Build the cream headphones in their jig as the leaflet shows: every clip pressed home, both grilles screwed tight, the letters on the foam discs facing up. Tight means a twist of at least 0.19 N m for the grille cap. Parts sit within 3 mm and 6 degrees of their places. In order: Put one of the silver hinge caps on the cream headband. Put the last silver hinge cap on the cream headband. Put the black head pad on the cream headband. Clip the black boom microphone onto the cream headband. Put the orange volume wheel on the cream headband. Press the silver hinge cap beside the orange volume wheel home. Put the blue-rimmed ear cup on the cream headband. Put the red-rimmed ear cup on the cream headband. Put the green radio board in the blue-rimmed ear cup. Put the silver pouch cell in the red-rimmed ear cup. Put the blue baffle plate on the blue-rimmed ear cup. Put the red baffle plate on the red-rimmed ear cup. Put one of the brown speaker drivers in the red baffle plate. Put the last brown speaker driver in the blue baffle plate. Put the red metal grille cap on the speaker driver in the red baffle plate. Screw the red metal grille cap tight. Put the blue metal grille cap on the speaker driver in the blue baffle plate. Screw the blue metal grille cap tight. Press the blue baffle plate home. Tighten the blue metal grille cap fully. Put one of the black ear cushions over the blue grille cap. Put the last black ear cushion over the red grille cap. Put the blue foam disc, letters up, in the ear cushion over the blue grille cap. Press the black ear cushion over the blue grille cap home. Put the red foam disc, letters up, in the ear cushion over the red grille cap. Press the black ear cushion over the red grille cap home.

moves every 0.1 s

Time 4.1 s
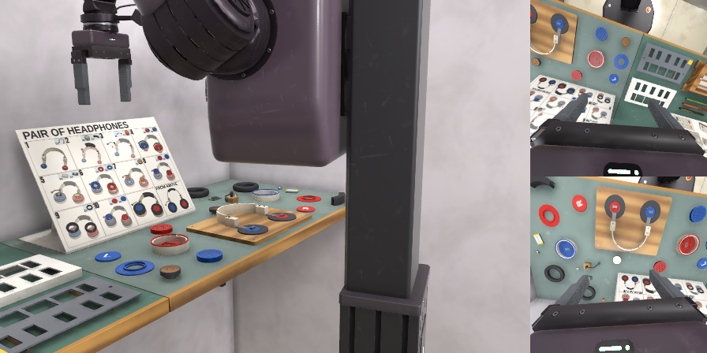C511 R471536585500600500461500408110e542458565 L421514495500600500462500407110e444427419

R501499498 L501499498
B502497497
B506488489
B511475479
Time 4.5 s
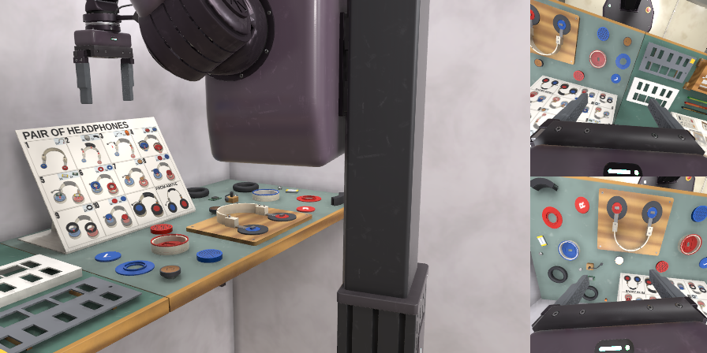C511 R474535588501600501460501409110e543458567 L422514500500600500460500408110e443427423

B515465470
L502501507 B519458464
B521454460
B520454461
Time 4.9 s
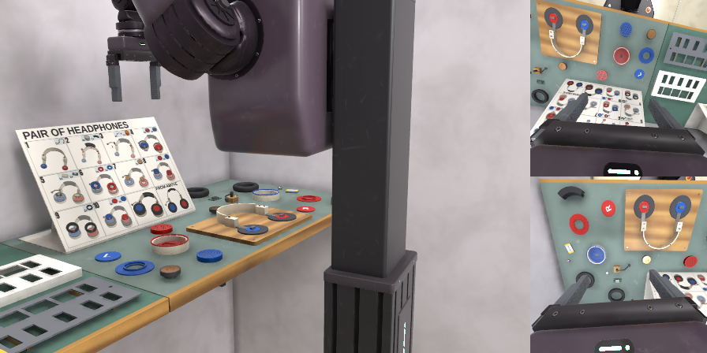C511 R491537615501600500449500414110e556458583 L429515533500600499450499413110e442427450

B518459465
B515466471
B510477479
B504489490
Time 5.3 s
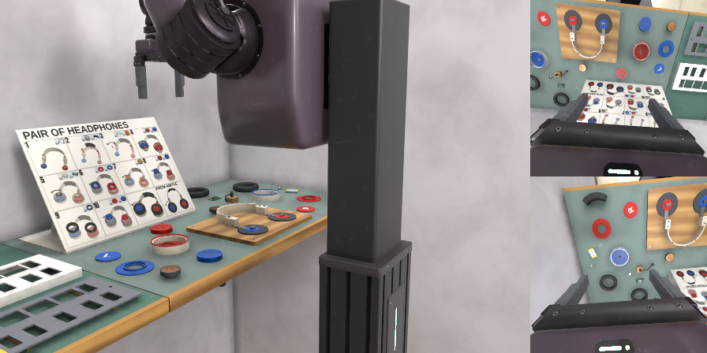C511 R505537631500600500443500418110e569458596 L437514554500600499443499418110e442426472

hold
hold
hold
hold
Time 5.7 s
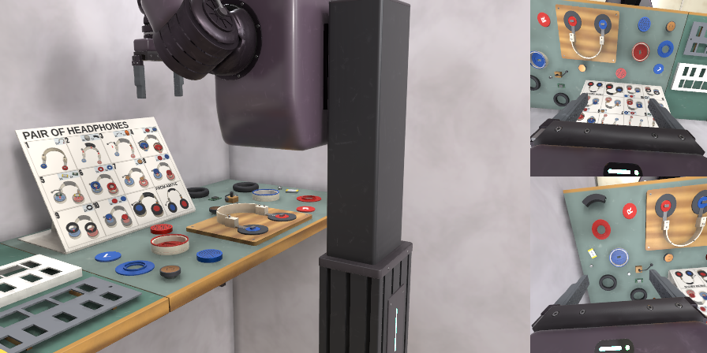C511 R504535628501600501443501418110e570458596 L437514552500600500443500418110e443427473

hold
hold
hold
hold
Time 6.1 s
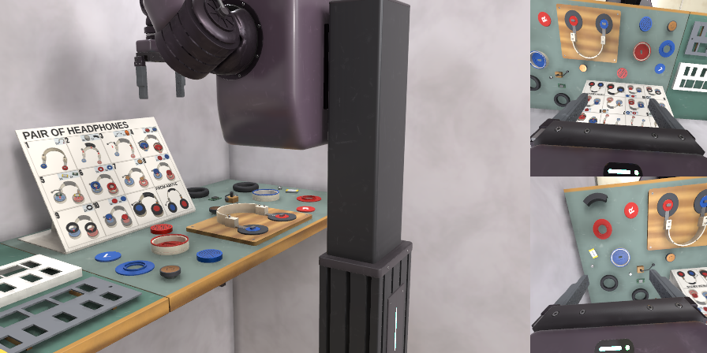C511 R505536630500600500443500418110e570458596 L437515554500600499443499418110e443427474

L500499496
R501499498
R503500500500501500500
R504501502500503501500
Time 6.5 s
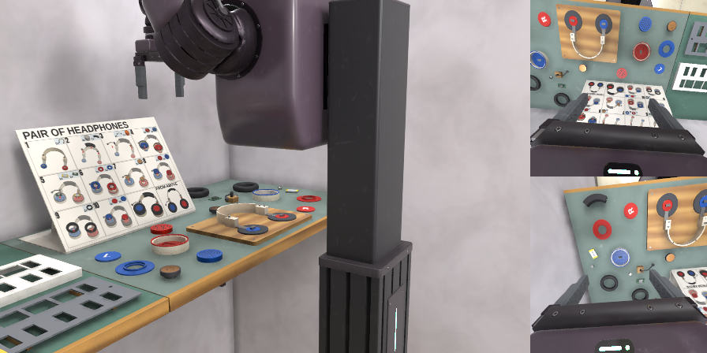C511 R505536630500600500442500419110e570458596 L437514553500600500443500418110e443427474

R505501503500504501500
R507501503500506501500e503501499
R509502503499507501500e505501498
R510503503499508502500e506504498
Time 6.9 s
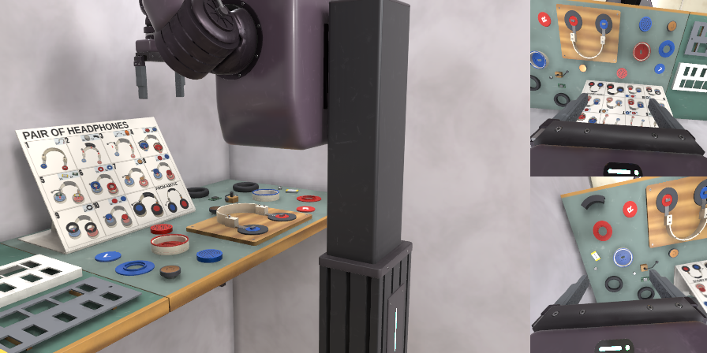C511 R508538632498600499434498425110e572460596 L437514553500600500443500418110e443427474

R512505504499510502500e508507498
R513507505499511502500e508509499
R513508505498512503500e508510499
R512510504498513503500e508512499
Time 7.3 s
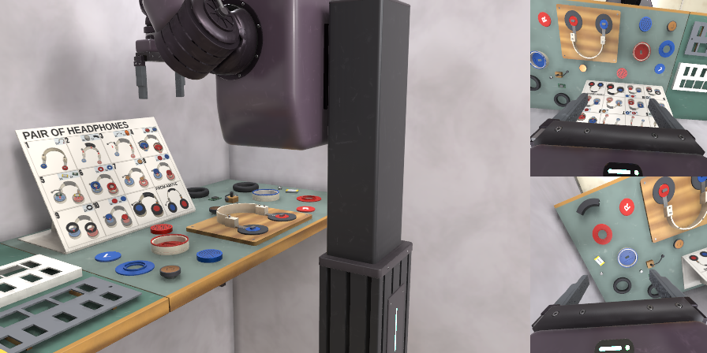C511 R514541635494600497422493437110e577464594 L437514553500600500443500418110e443427474

R511512503497513503500e508514500
R510514502497513503500e507516501
R509516501496513502500e507518501
R507517500496513502500e505520502
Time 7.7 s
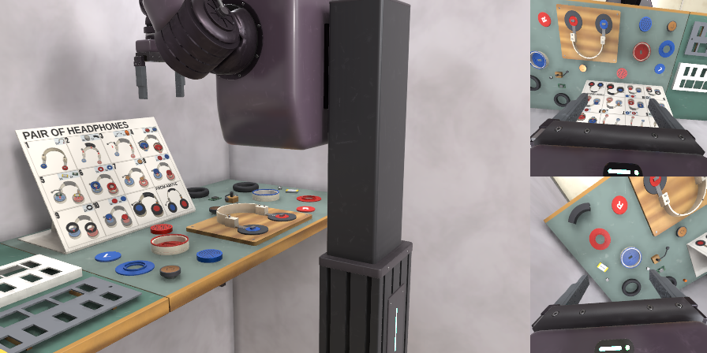C511 R517548637489599493412487455110e581470594 L437515553500600500443500418110e443427474

R504519499495513502500e503520503
R500520498495513502500e501520504
R498520497495512502500e499522505
R495520496495511501500e498522506
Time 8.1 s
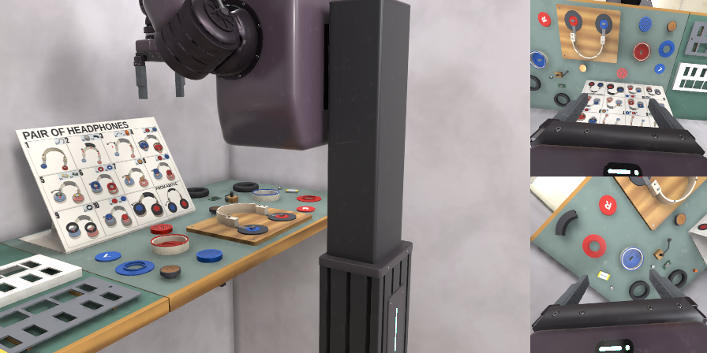C511 R517557637484598488405481474110e582478595 L437514553500600500443500418110e443427474

R493520495495510500500e494521508
R490519496496510500500e492519509
R488518497496509499500e489516508
R487516497497508499500e487513509
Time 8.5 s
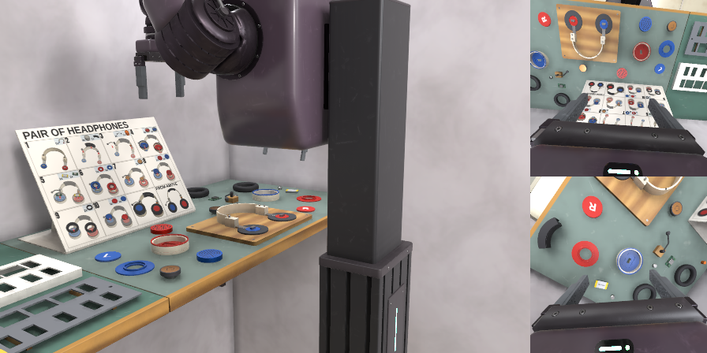C511 R513565636483597484403480488110e579485598 L437514553500600500443500418110e443427474

R488514497497507498500
R487511499498507498500
R487509500499507497500e485506509 Le501501503
R488507501500506496500e484502509
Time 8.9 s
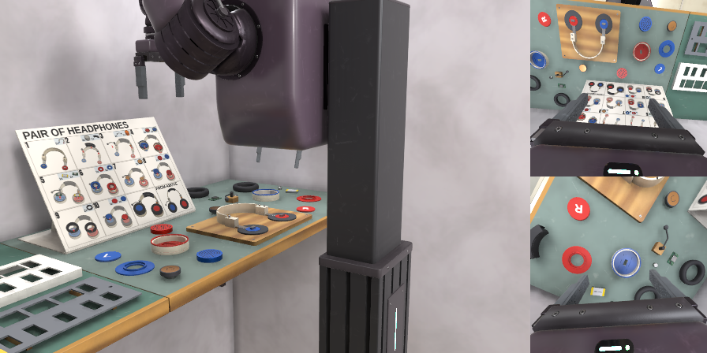C511 R508571636484597482401484499110e574490601 L437514553500600500443500418110e443427474

R487504505502507496500e482500510
R487503507502507495500e480498510 Le500501504
R491501507502505495500e482496509
R494498509503505495500e485495507
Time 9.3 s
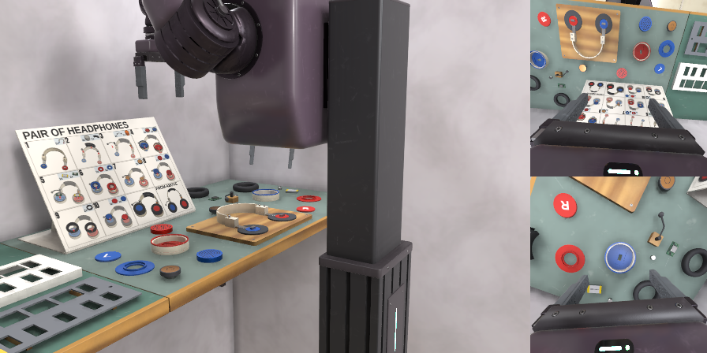C511 R503573639490598486401491508110e567489604 L437514553500600499443500418110e442426474

R497497509504505496500e486493506 Le501503503
R498495510504504496500e488492505
R499493510504504496500e487492504
R500493510504505496500e489493504
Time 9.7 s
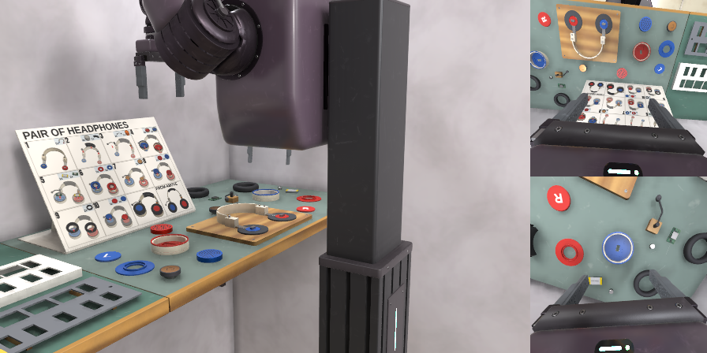C511 R502571644495600492401496515110e563486606 L437514553500600500443500418110e443427474

R500493510504504497500e489493503
R501493509504503497500e492491502
R502493508504503498500e491492502
R502493507503503498500
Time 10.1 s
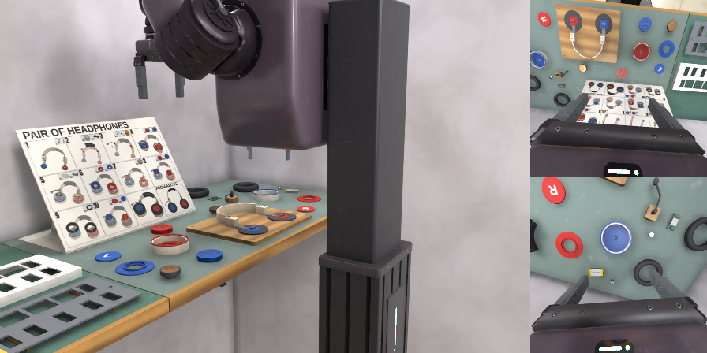C511 R502568649499600498402499520110e560482607 L437515553500600499443500418110e443427474

R502494505503502498500
R501496502502502499500
R500497501
hold
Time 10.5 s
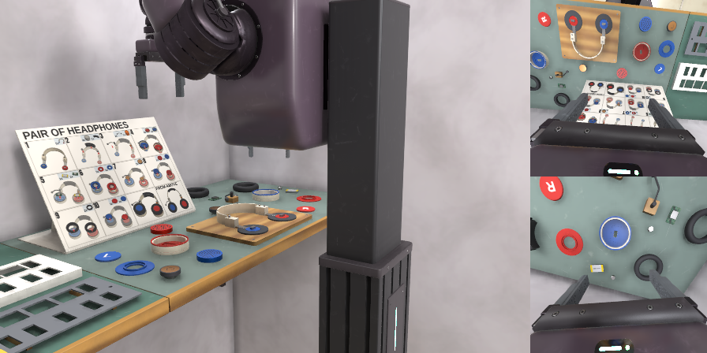C511 R502567651500600500402500522110e559482607 L437514553500600500443500418110e443427474

hold
R501499498
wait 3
R500498497
hold
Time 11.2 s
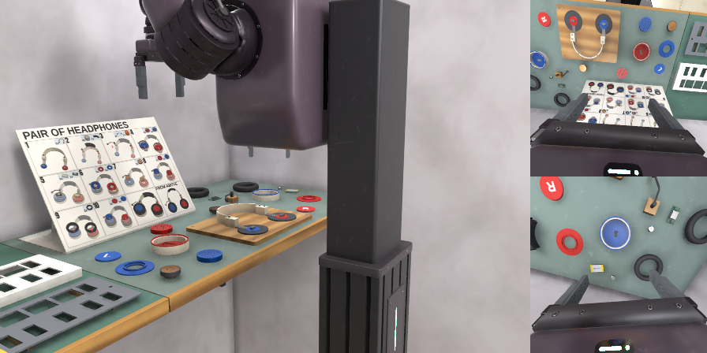C511 R502567650500600500402500522110e559482607 L437514553500600499443500418110e443427474

R501498497
hold
hold
hold
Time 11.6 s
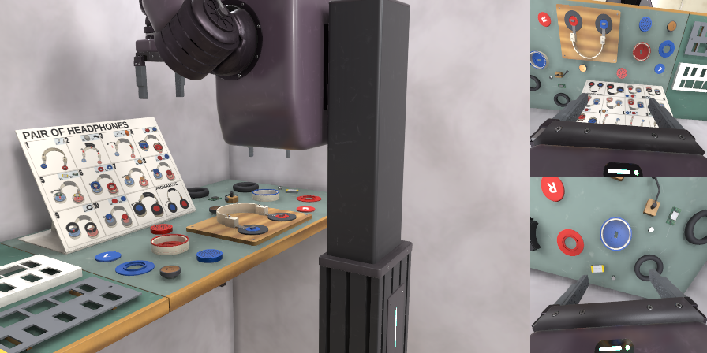C511 R503567650500600500402500522110e560482607 L437514553500600500443500418110e443427474

R505504506503500499460
R511510515506500499460
R517520524508500498460
R520528529508500498500
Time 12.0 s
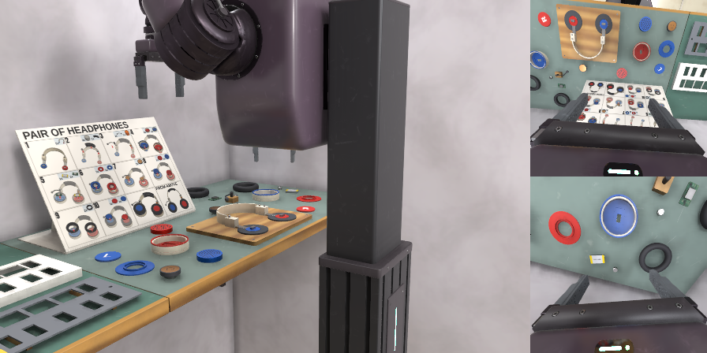C511 R507572657502600507402500522110e560483607 L437514553500600500443500418110e443427474

R518535525506500499500
R513537517503500500460
R507530509501500500460
R503520503501500500460
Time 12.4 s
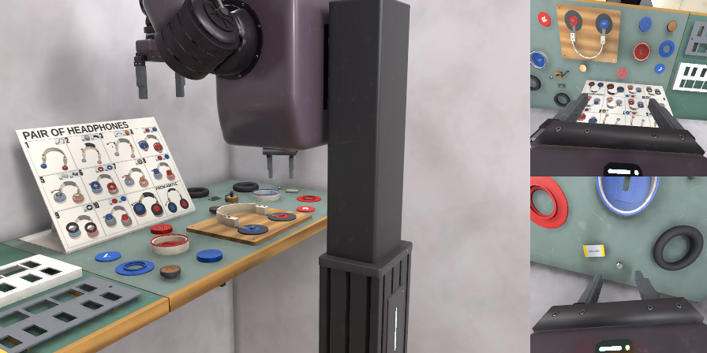C511 R512588666503599512402500522051e557486608 L437515553500600499443500418110e443427474

R501511499501500500472
R501506498
hold
hold
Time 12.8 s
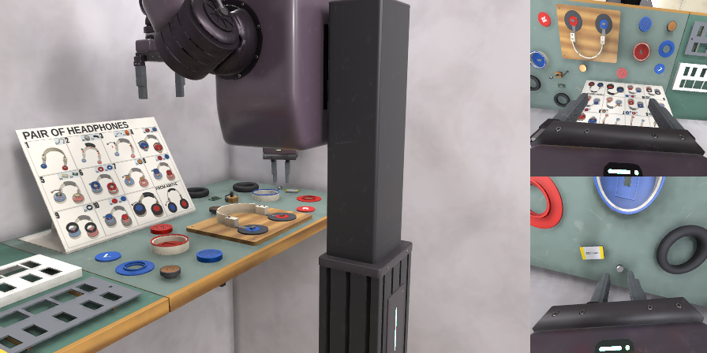C511 R513591666503599512402500522031e556488608 L437514553500600500443500418110e443427474

R500499498
hold
hold
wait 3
R498504496e497507501 Le501501504
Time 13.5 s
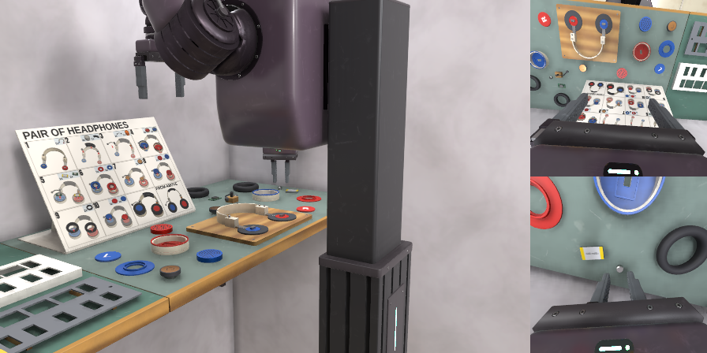C511 R512591665503599512402500522031e556488608 L437514553500600500443500418110e443427474

R497510493e496510501
R498511494
R498508497
R500504498
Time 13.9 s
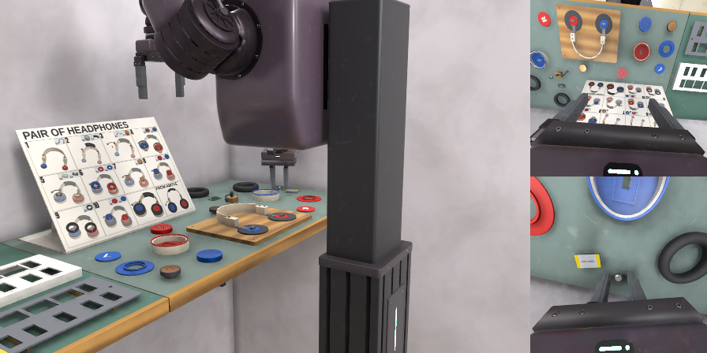C511 R511596664503599512402500522031e555490608 L437514553500600499443500418110e443427474

hold
hold
R500498499500500500470
hold
hold
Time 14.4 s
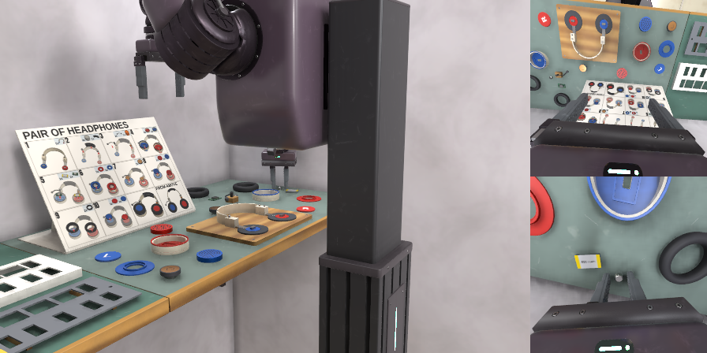C511 R511596664503599512402500522031e555491608 L437514553500600500443500418110e443427474

hold
hold
hold
hold
hold
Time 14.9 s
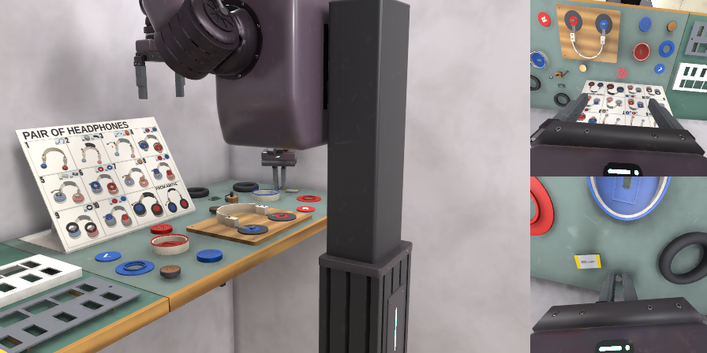C511 R511596664503599512402500522013e555491608 L437514553500600500443500418110e443427474

R499491495
R498483489
R494481476500498500500
R489484462500496500500
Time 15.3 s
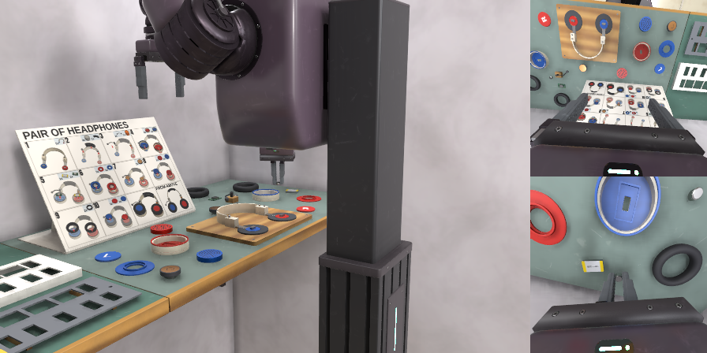C511 R509590657503599512402500520013e559489607 L437514553500600499443500418110e443427474

R486489454500491500500
R485492451500486500500
R484495450500480500500
R484496450500475500500
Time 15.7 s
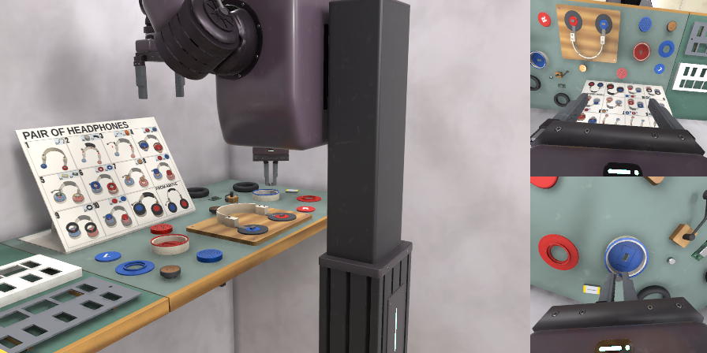C511 R502587636499599513400500495013e566489605 L437514553500600499443500418110e443427474

R485496450499472500500
R484495449499471500500
R484496449500471500500
R484496450500471500500
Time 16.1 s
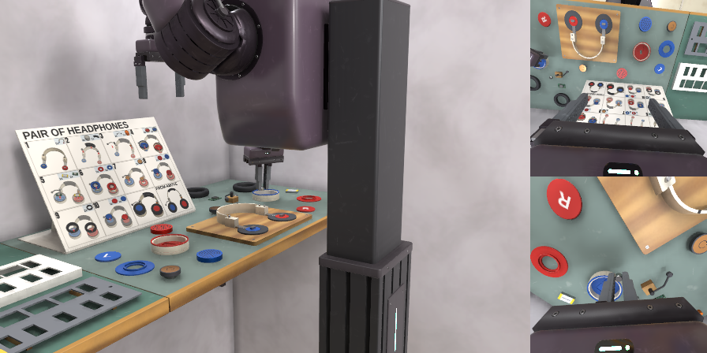C511 R495585614494599511412500453013e568489604 L437514553500600499443500418110e443427474

R484496450500471500500e488497506
R484495449500471500500
R484495449500471500500
R485496449500471499500
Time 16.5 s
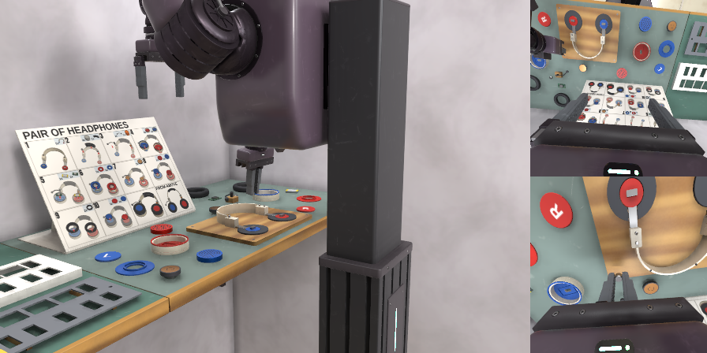C511 R488584592490599508441501419013e562488606 L437514553500600499443500418110e443427474

R484496450500471500500
R484496449499472500500e464496509
R484496449500475500500
R485496450500479500500
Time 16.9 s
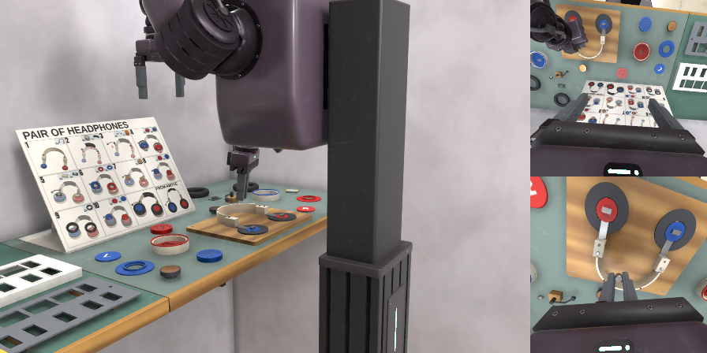C511 R481582570488599504478501402013e546487610 L437514553500600499443499418110e443427474

R486497453500484500500
R487499457500490500500
R491503468500495500500
R495506480e474502497
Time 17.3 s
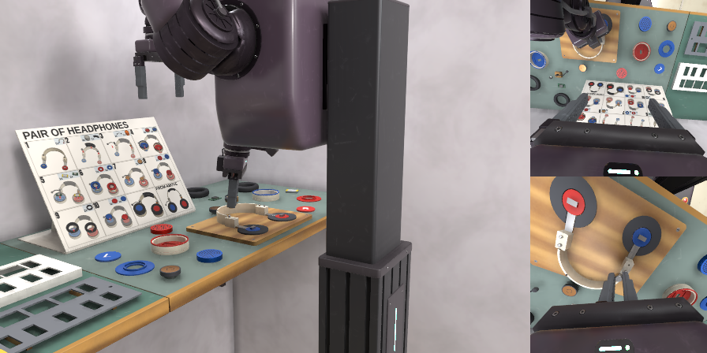C511 R477582555488599502491501400013e525489610 L437514553500600499443500418110e443427474

R497506490
R500505497
R501503499
hold
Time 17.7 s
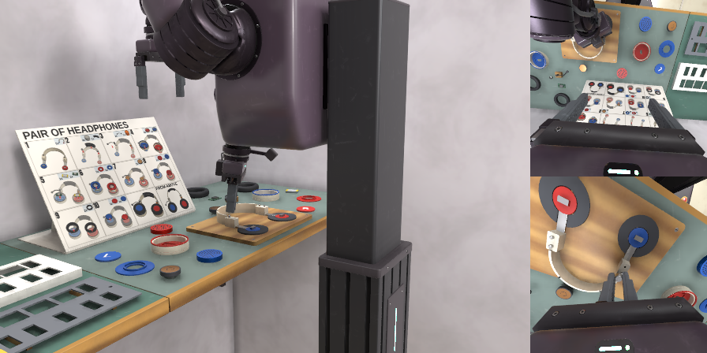C511 R476585553488599502491501400013e522489609 L437514553500600499443500418110e443427474

hold
hold
hold
hold
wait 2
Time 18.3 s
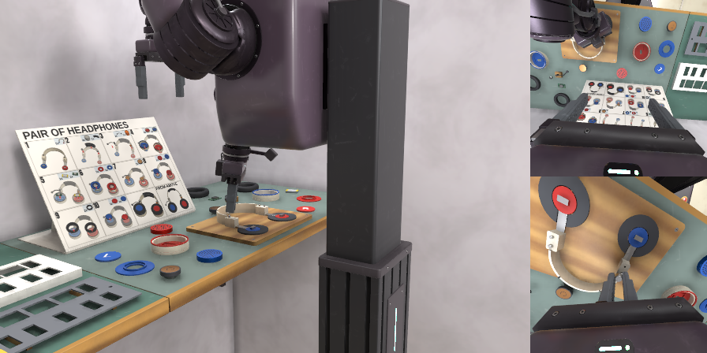C511 R476585553488599502491501400013e522489609 L437514553500600500443500418110e443427474

R499499496
R497499494
R498500495
hold
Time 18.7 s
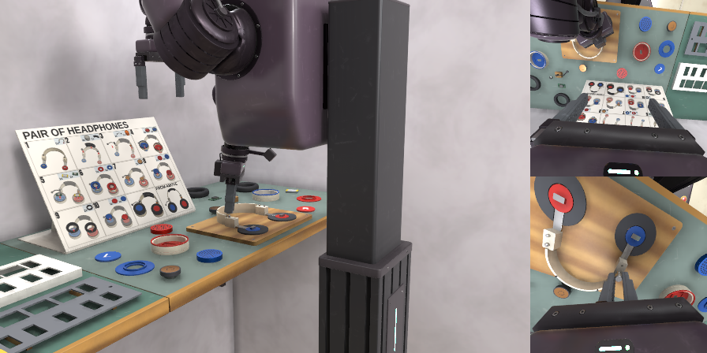C511 R475585552488599502491501400013e520490608 L437514553500600499443500418110e443427474

hold
hold
hold
hold
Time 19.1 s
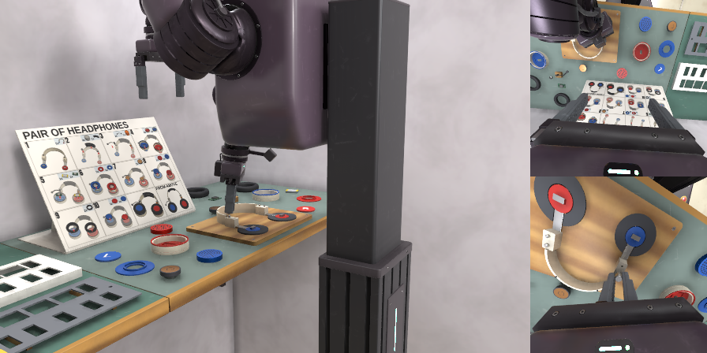C511 R476585552488599502491501400013e520490609 L437514553500600499443500418110e443427474

hold
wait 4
R500501499
R500503499
R500506499
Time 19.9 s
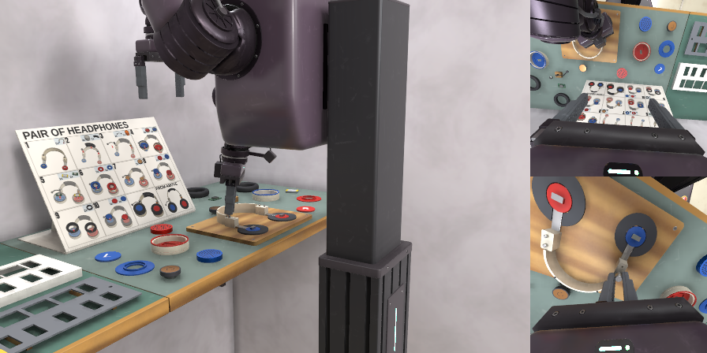C511 R475586552488599502491501400013e520490608 L437514553500600500443500418110e443427474

R500507499
R500508499
R501507499
R500507499
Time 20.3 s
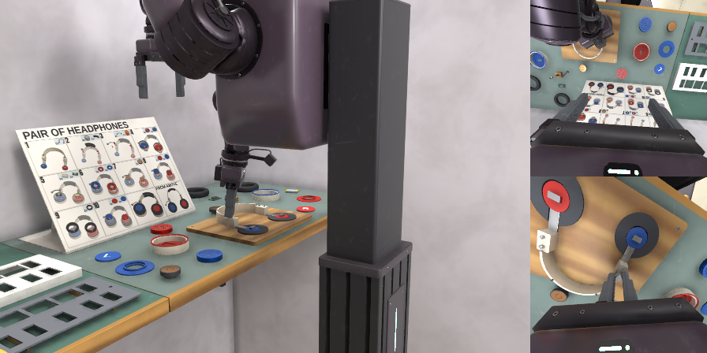C511 R475588552487599502491501400013e520491608 L437514553500600500443500418110e443427474

hold
hold
R501504499
R501502499500500499515
